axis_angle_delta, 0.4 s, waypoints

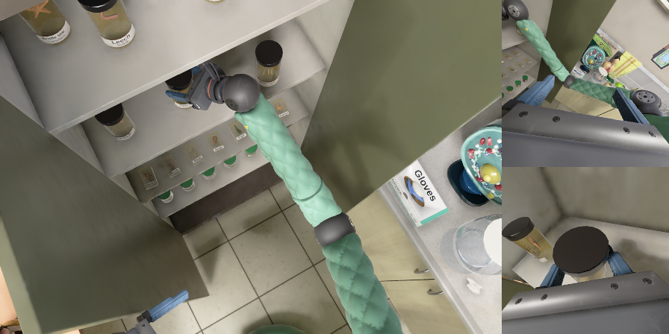R 999 -185 113, 72 51 -47, 58 -82 -1, 68. L 449 4 349, 10 -92 -38, -92 -23 32, 110. Camera 462 -98 1126, 23 -13 -96, -49 -87 0

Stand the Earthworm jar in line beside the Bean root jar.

right position: -4.1 -5.2 -0.8; rotation: 0.09 -0.13 0.99 2.1; gripper: 5.5
left position: 0.0 -0.1 0.0
